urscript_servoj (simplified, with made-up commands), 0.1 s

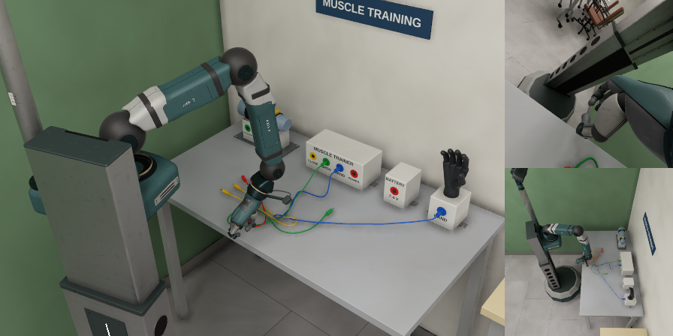R joints 39 66 106 46 161, 287 -187 52, 9 19 -98, -92 40 0, 11, tips 17 29 106, 17 65 108, 7 44 74. Torso joints 799. Base. Camera -905 -867 1228, 73 39 -56, 43 -90 -6
servoj([0.6781, 1.1563, 1.8516, 0.8039, 2.8031])
rq_move(226)
set_thumb([0.017, 0.029, 0.106])
set_index([0.017, 0.065, 0.108])
set_middle([0.007, 0.044, 0.074])
set_torso([0.799])
set_base([0.000, 0.000, 0.0000])

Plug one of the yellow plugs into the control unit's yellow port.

servoj([0.6721, 1.1546, 1.8528, 0.8037, 2.8018])
set_index([0.018, 0.066, 0.108])
set_middle([0.007, 0.044, 0.073])
set_base([0.043, 0.002, 0.1066])
